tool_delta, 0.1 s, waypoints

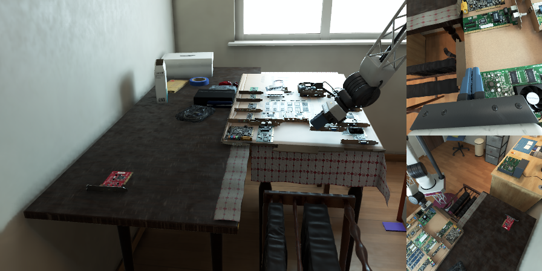R 384 510 1266, -72 68 13, 18 0 98, 0. Camera 595, -2 39 92, 100 4 0

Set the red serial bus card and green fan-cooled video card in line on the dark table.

R509498503500500500499
